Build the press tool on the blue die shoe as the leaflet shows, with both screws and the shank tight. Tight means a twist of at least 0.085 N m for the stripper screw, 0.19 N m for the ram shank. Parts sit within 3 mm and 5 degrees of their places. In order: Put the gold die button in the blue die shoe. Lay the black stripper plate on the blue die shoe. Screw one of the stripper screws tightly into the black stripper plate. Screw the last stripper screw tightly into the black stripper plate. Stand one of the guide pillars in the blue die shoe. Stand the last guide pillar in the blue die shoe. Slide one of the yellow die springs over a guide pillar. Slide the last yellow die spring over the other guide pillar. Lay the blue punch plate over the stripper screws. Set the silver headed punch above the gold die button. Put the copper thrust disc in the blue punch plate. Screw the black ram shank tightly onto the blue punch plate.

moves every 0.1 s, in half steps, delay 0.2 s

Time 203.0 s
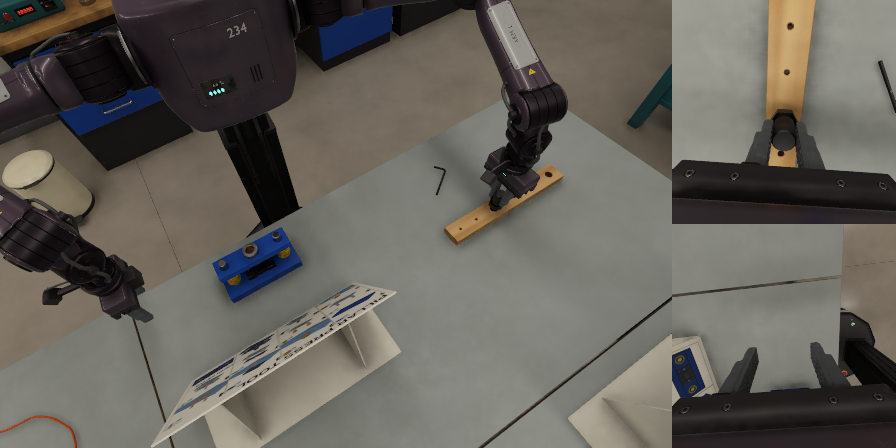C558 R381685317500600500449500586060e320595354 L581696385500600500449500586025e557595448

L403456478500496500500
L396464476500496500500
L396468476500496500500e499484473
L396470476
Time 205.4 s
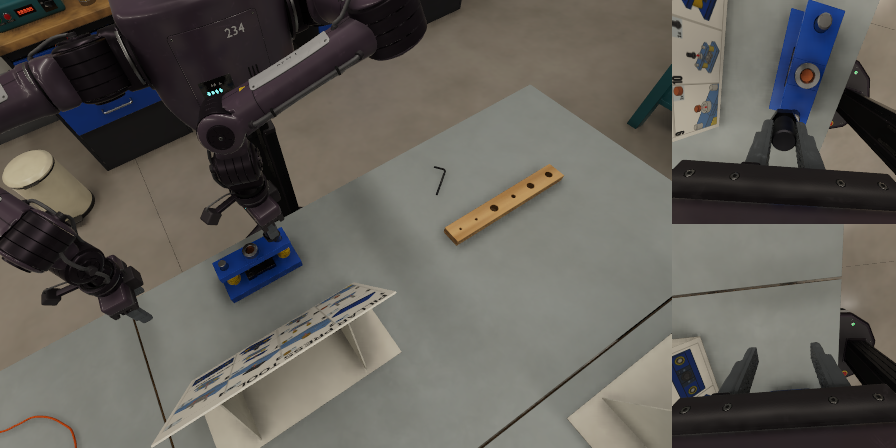C558 R380686317500600500449500586060e321595353 L444672351501600500435500576025e507576379

L466524495
L487514500
L501504502498500501500
hold
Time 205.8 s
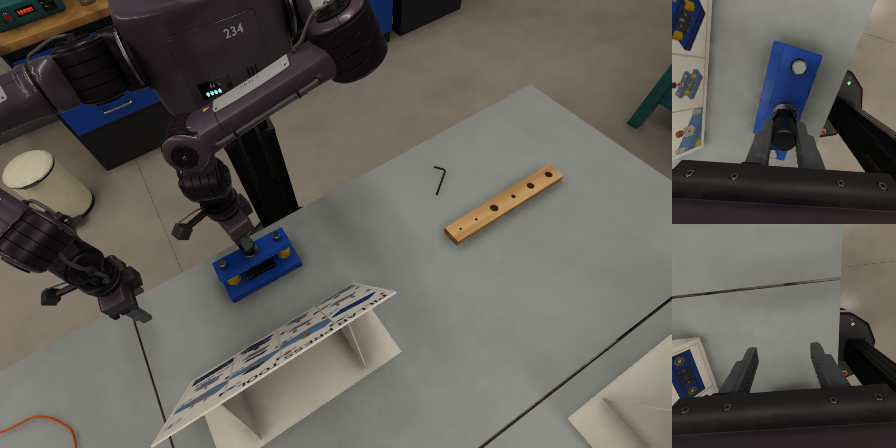C558 R380686317500600500449500586060e321595353 L434677349500600501434499575025e498579376

hold
hold
L501498504
L504500505
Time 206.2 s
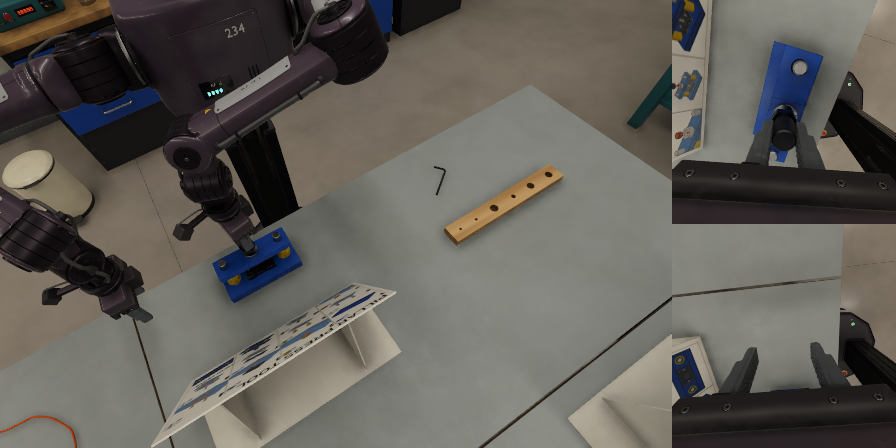C558 R381686317500600500449500586060e321595353 L434677349500600500434500575025e498580376

L504504505
L501506504
L501506502
L501506502
